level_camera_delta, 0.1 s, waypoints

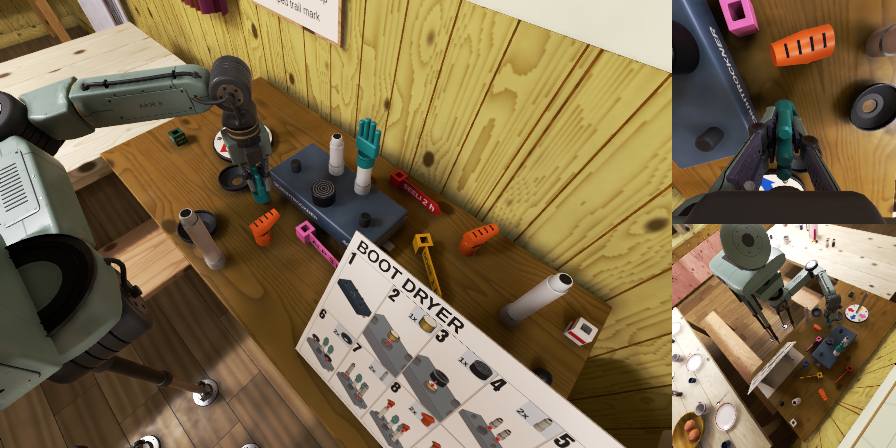R -175 551 495, 0 100 0, -89 0 -46, 17. Base. Camera 647, 1 82 57, 100 -2 0

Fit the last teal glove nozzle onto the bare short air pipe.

R542432526500487500490 B500500500
